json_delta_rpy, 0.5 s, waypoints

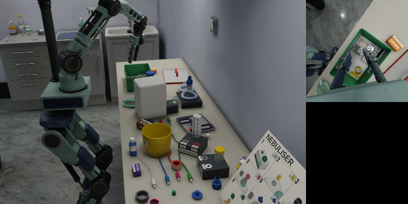R 353 472 172, -22 17 -96, 58 82 1, 47. Base. Camera 362 -1514 793, 6 90 -43, 100 -7 -2

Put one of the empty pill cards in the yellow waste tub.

{"arm": {"position": {"x": -7.7, "y": 9.5, "z": -31.0}, "rotation": {"roll": -7.9, "pitch": -11.4, "yaw": 32.7}}}
